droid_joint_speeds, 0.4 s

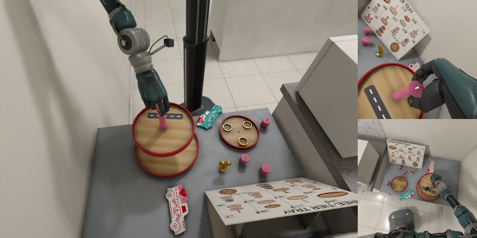R joints 24 106 -62 112 60 -16 41, 393 -470 1069, 1 1 -100, 100 -6 1, 32, tips 15 20 124, 24 66 126, 6 67 126, -10 42 58, -22 41 52. Torso joints 895. Base. Camera 791 -610 1579, -51 27 -81, 50 87 -3

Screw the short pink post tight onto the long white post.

[0.53, -0.20, -0.30, 0.28, -0.87, -1.18, 1.74, 0.82, 0.000, 0.000, 0.000, 0.000, 0.000, 0.000, 0.000, 0.000, 0.000, 0.000, 0.000, 0.000, 0.000, 0.000, 0.000, 0.000, 0.000, 0.000, 0.000]
